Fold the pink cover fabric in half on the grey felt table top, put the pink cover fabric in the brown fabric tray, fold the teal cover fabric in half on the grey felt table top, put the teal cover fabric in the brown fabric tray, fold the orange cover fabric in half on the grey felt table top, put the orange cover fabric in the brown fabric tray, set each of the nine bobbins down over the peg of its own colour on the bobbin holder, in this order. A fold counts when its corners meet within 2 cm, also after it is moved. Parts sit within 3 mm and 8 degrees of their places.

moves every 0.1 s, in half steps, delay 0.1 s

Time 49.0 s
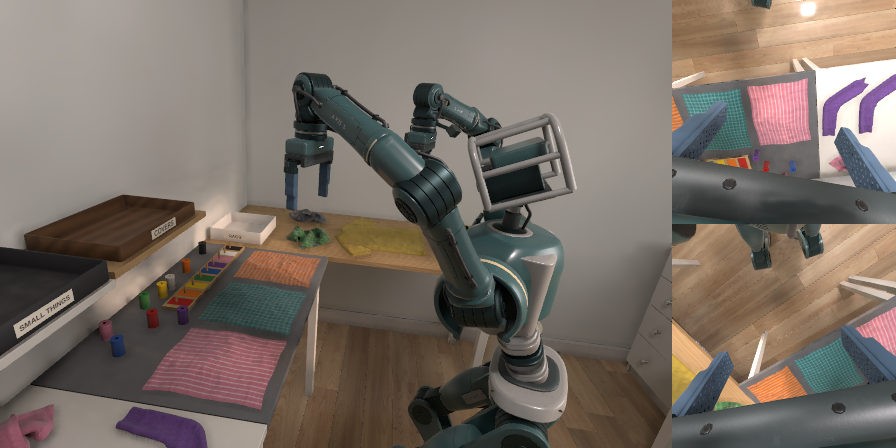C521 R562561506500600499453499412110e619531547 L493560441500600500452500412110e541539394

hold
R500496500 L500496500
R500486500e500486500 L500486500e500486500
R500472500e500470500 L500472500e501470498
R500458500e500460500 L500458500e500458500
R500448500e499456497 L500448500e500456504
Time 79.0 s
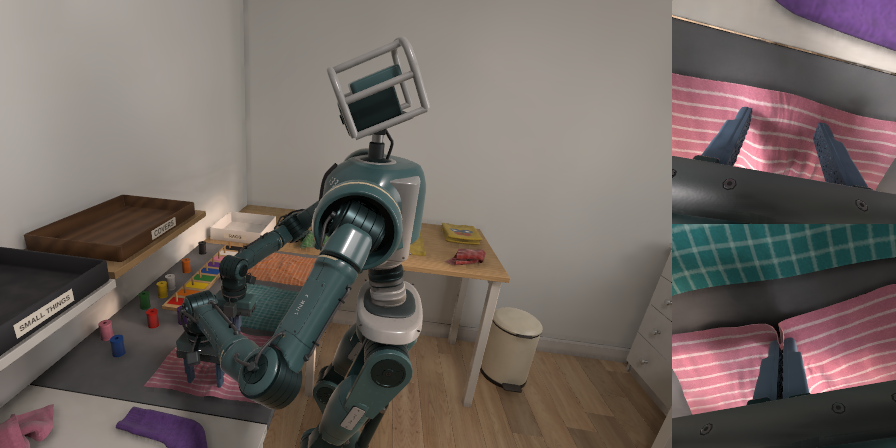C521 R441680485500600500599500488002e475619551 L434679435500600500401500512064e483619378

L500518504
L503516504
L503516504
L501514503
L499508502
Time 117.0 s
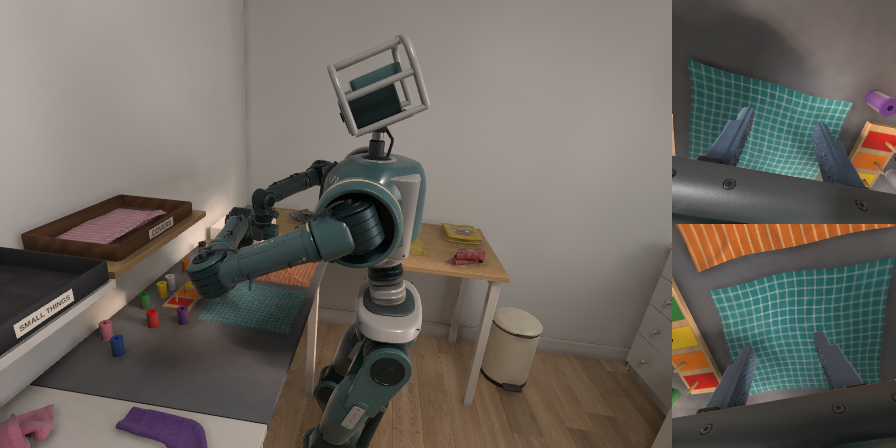C521 R447651550496600500599504488059e496583607 L440650501496600500401496512060e446597425

R506518516501500494500 L508518517500500496500
R503508508 L503508508
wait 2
R500500500
R500502500 L500500500
R504514502500502500500 L499506502
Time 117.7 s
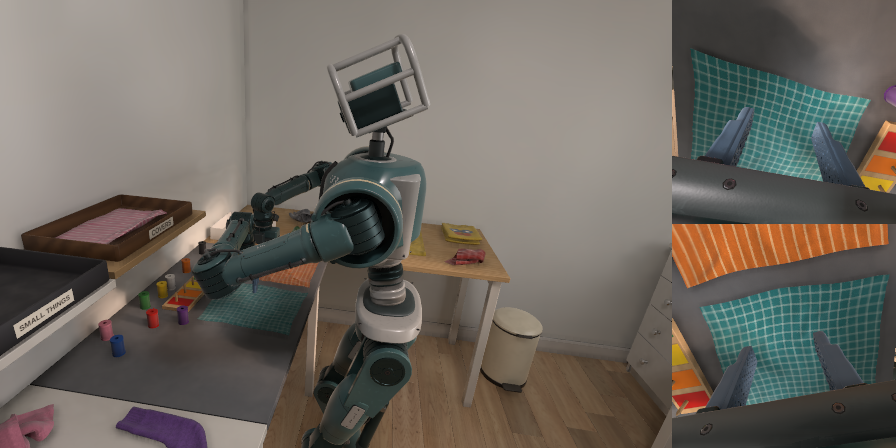C521 R449655553500600500599500488059e498584607 L442654504500600500401500513060e447600429

R507526503500504500500 L500516504500502500500
R510540507500504500500 L502524505501504498500
R510550507500504500500 L503530508500504500500e502506505
R510556507500504500500 L501534507500504500500
R508558506e502514496 L501536507500504500500
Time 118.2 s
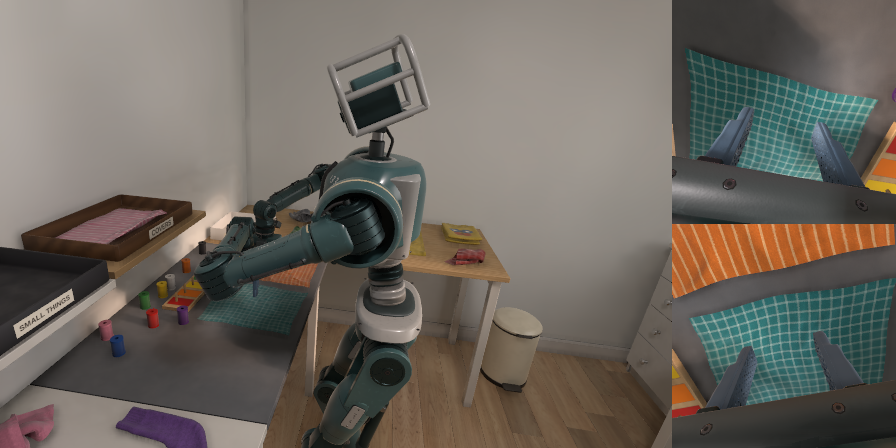C521 R451663555500600500599500485059e499587607 L442659505500600500401500515060e448601431

R506558505500502500500 L500538504
R505554503499504502500 L501540503500502500500
R504548502 L501534503
R502540501500500500500 L502526501
R502528501 L502520501
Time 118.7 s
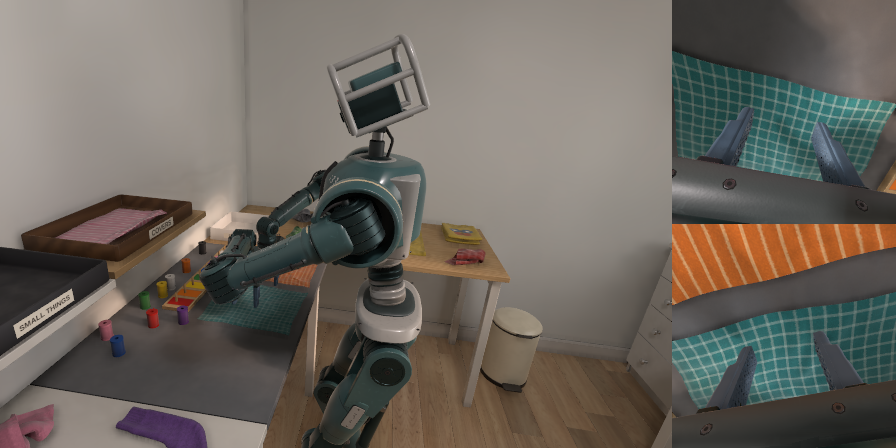C521 R452678556500600500598500482059e499592606 L442669506500600500401500517060e450605433

R500518500 L500516500
R500516500 L500512500
R500516500 L500510500
R498514499 L500510500
R500512500 L500510500
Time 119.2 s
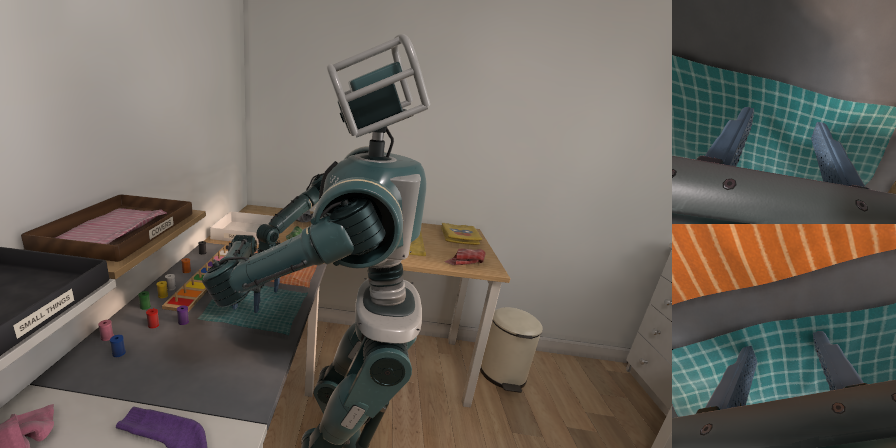C521 R453684556500600500599500483059e498595604 L442673506500600500401500517060e451607433

R500508500
R500508500500500500497
R500508500499500502509
hold
hold
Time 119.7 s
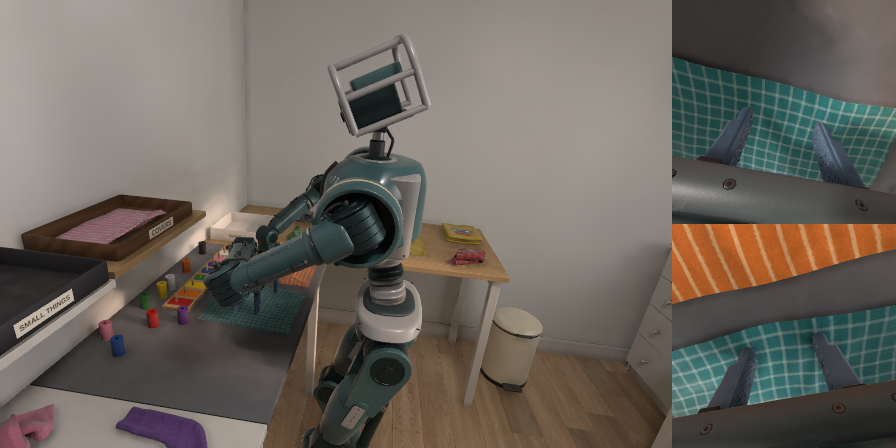C521 R453684556501600500599499483058e498595604 L442674506500600500401500517060e452607433

hold
R500506500499500502493
R500504500499500502490
R497504501499500502491
hold
